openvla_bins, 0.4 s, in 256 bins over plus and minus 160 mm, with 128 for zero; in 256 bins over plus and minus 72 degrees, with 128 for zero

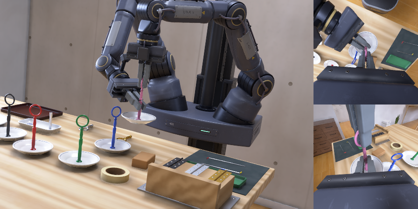R -51 3 1347, 52 59 -62, -78 3 -63, 9. L -43 -64 1332, -12 97 20, 97 16 -19, 4. Camera 1223, 12 -97 -21

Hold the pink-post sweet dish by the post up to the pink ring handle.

128 128 128 128 128 128 0 128 129 128 118 211 146 0
